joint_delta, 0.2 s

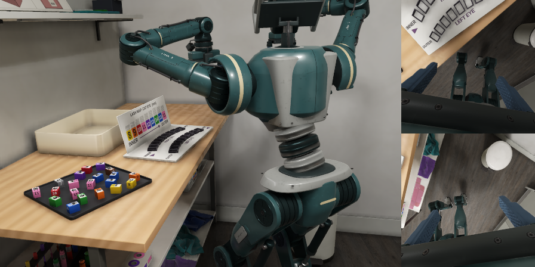R joints -21 137 34 98 -47 88 -150, 416 -296 1136, 0 0 -100, 0 -100 0, 110. L joints 116 41 -85 118 118 -98 77, 338 127 1088, -1 -2 -100, -6 -100 2, 110. Torso joints 353. Base. Camera -886 775 1314, 85 -43 -29, -46 -89 -4

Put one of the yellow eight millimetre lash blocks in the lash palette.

R500500500500500500500500 L493533495501492507423500 B500500500
